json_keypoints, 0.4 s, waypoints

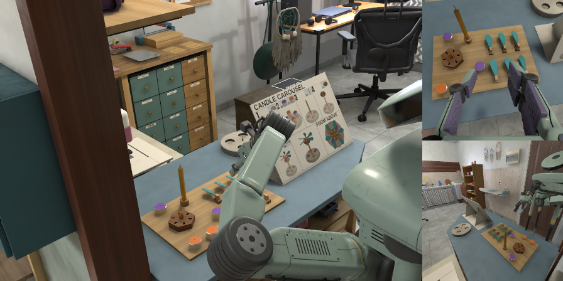R 677 15 213, 64 -7 -76, -11 -99 0, 50. Base. Camera -184 700 883, 73 -50 -46, -59 -80 -7
{"arm": {"points": [600.1, 23.9, 305.0, 681.0, 50.2, 213.3, 673.6, -19.5, 213.6]}, "base": [0.0, 0.0, 0.000]}

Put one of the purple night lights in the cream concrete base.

{"arm": {"points": [600.0, 24.1, 305.0, 680.9, 50.4, 213.4, 673.5, -19.2, 213.6]}, "base": [23.1, -66.5, 0.088]}
